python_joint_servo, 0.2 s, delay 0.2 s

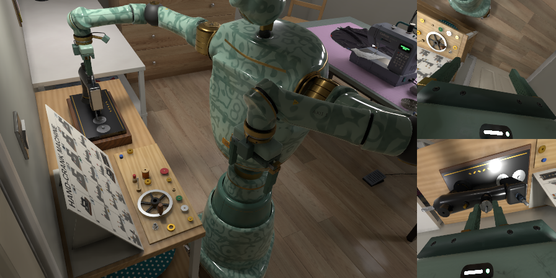R joints 98 89 -92 80 125 -109 39, 374 -626 276, 2 0 -100, 22 98 1, 27. L joints 138 63 -114 131 147 -107 99, 338 258 381, 0 0 -100, 0 100 0, 110. Torso joints 363. Base. Camera 802 599 940, -53 -57 -63, -77 64 7
right.servo_j([1.706, 1.555, -1.602, 1.401, 2.183, -1.894, 0.673])
right.gripper.move(0.027)
left.servo_j([2.402, 1.093, -1.993, 2.294, 2.559, -1.871, 1.721])
left.gripper.move(0.110)
torso.move(0.363)
base.move(0.000, 0.000, 0.000)

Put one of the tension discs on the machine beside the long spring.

right.servo_j([1.664, 1.556, -1.626, 1.403, 2.148, -1.801, 0.629])
right.gripper.move(0.018)
